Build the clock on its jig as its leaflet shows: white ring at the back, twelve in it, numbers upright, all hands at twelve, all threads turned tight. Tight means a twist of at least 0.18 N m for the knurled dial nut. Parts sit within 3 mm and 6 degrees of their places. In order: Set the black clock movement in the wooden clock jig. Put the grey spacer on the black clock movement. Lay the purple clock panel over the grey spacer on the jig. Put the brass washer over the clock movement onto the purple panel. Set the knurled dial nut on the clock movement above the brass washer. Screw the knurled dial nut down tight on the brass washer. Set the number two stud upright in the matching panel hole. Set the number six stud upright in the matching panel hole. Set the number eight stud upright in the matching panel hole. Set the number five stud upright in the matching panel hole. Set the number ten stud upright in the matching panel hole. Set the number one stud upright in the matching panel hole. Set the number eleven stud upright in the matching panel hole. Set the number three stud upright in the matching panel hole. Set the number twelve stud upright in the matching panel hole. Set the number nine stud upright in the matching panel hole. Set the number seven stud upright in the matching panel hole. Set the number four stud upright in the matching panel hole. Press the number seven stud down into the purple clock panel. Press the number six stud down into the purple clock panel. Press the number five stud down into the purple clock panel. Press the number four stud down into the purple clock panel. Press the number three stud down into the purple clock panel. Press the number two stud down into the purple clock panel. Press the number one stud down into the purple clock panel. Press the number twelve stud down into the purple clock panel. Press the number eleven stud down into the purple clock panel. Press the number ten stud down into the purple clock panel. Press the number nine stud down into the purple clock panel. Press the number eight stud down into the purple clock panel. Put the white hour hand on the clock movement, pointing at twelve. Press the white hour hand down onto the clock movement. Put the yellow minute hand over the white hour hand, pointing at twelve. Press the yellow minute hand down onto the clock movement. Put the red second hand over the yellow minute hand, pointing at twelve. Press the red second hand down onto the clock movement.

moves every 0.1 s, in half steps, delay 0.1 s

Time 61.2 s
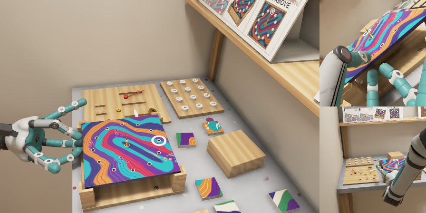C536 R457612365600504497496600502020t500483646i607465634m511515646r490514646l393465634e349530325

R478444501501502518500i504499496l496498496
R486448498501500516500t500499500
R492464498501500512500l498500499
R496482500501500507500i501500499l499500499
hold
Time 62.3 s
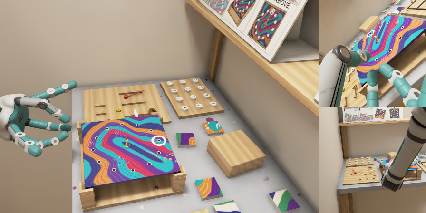C536 R452601365599517497483598503021t500481647i612464629m511515646r489515646l392465633e346508325

Rt500529493i446520527m502503506r500503505l549520523
Rt500537487i427528522m507510509r499506507l564526520
Rt500528487i435525510m501503506l559524511
Rm499500502l538515501
Rt500508494r501499500
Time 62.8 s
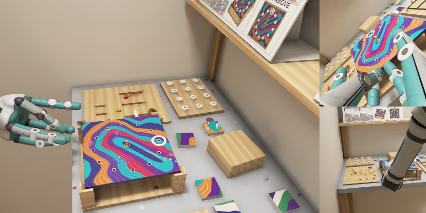C536 R452601365599517497483599503031t500518636i545489657m516523655r487522655l453490658e346508325

Rt500503498i492502498r501498499l506502499
Rt500496503i487502490m496494492r502496492l508501493
Rt500489508i494499476m498497476r500496477l509498476
Rt500479513i502496461m501500461r496501461l504495459
Rt500483511i509494467m506508463r495505466l496494464
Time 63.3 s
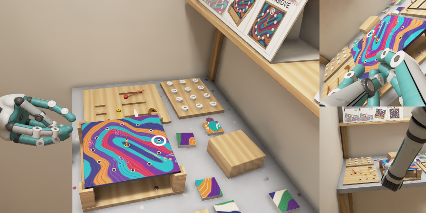C536 R452601365599517497483599503020t500520634i516498645m509513645r490515645l480498648e346508325

Rt500485510m504509476l492496479
Rt500491505m503506491r498505493
Rt500495502i503499497m502503498r498503497l496499497
Ri502500496r499502496l498499497
R490496498502506505500i501500497m500501499r499501497
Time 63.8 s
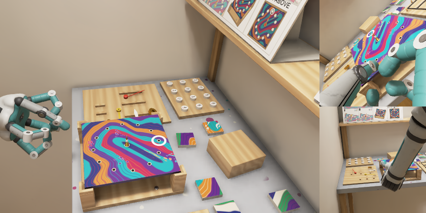C536 R452601365599517497483599503020t500502646i525492611m516521609r485521611l475492611e346508325

R472496498504512511500l500500498
R454494499507518519500
R442492497511524525500
R432492495515530529500
R426492494518534533500
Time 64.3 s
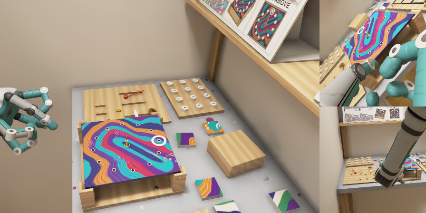C536 R443601365595530487472595511020t500500646i526492608m516522608r484522608l474492608e341502327

R419492493522536539500
R413492493528538544500
R409492491534542546500
R409492491535542547500
R409494493538542546500
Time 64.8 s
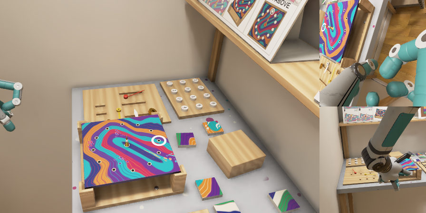C536 R421601362570565470450575544020t500500646i526492608m516522608r484522608l474492608e333486326

R409494491540544547500
R414492491541544545500
R419492489540542543500
R424494489537540539500
R430496489534538536500
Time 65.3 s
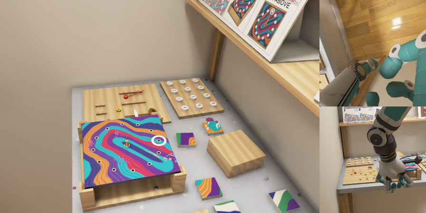C536 R396600361527594480453531583020t500500646i526492608m516522608r484522608l474492608e329472317

R441496490528534531500
R451496491522528524500
R468498494517520517500
R486498498
hold
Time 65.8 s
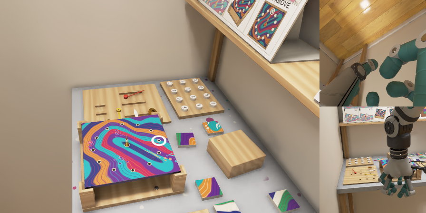C536 R381600360502600499475501597020t500500646i526492608m516522608r484522608l474492608e328465309

R499498497
hold
B501499500
B506495500
B512489500
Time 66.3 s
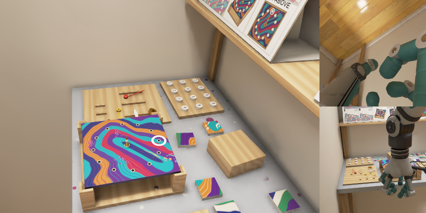C536 R380600360500600500476500597020t500500646i526492608m516522608r484522608l474492608e329465309

B519483500
B525477500
B530472500
B535468501
B540464501
